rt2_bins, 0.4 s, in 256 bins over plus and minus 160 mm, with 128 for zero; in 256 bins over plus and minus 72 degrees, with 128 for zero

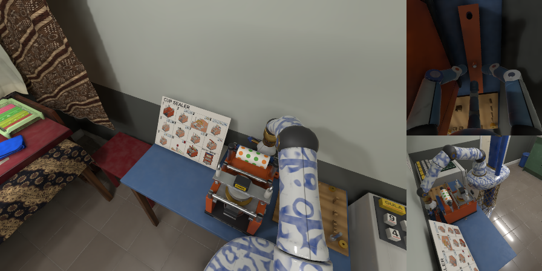R 640 54 825, 0 0 -100, 66 -76 0, 33, tips 0 -24 146, 21 12 146, -21 12 147. Base. Camera 17 176 1605, 66 21 -72, 31 -95 0

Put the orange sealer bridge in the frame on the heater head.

0 128 128 127 128 128 128 197 128 128 128 128 128 128 128 128 128 128 128 128
